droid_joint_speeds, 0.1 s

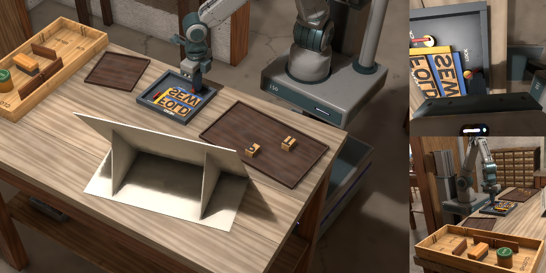R joints -9 21 -42 115 18 51 43, 449 -183 28, 0 1 -100, -100 -8 0, 0. Torso joints 370. Camera 1512 742 1224, -54 -45 -71, -63 77 -2

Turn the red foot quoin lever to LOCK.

[0.12, 0.07, 0.01, -0.09, 0.04, 0.04, -0.11, 0.99, 0.000]
